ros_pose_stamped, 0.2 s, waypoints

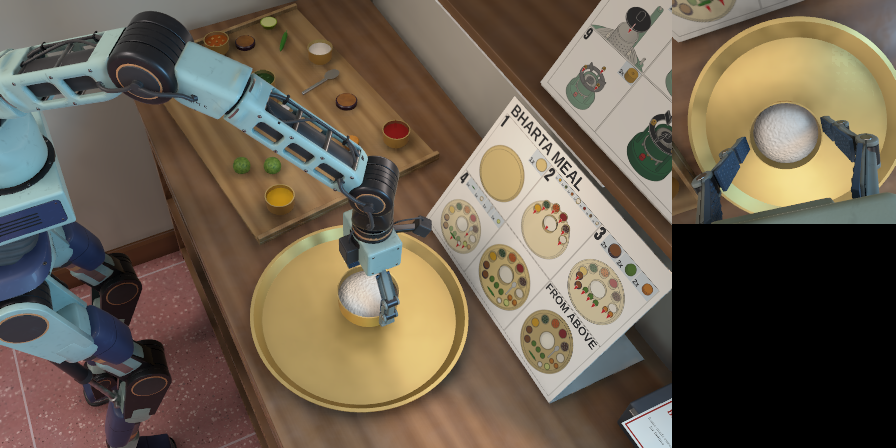R 523 -386 48, 1 1 -100, 0 -100 -1, 118. Base. Camera 181 -1020 1151, 25 56 -79, 91 -41 -1
pose: {position: {x: 0.5230, y: -0.3863, z: 0.0478}, orientation: {x: -1.000, y: 0.000, z: -0.007, w: 0.007}}
gripper: {position: 0.1178}
base: {forward: 0.0000, left: 0.0000, turn_left: 0.000}

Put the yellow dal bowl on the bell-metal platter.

pose: {position: {x: 0.5192, y: -0.3684, z: 0.0770}, orientation: {x: -1.000, y: -0.003, z: -0.007, w: 0.007}}
base: {forward: 0.0001, left: 0.0000, turn_left: 0.000}
